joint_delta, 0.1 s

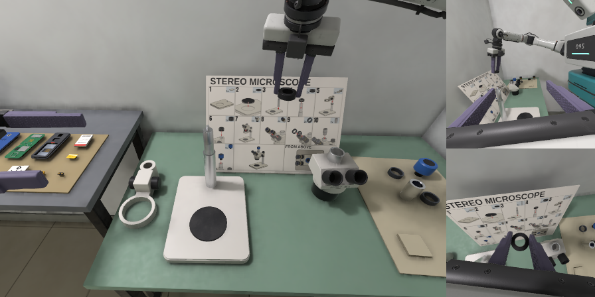R joints 117 34 -104 76 -88 89 69, 607 -260 1008, 30 -17 -94, -48 -88 0, 42. L joints 34 47 -10 90 -45 89 -62, 443 188 1033, -7 -100 -7, -100 7 1, 128. Torso joints 269. Base. Camera 153 -15 1246, 74 -13 -66, -18 -98 0

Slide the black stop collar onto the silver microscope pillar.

R501455522502518491453490 L502500500500500500502500 T499 B500500500
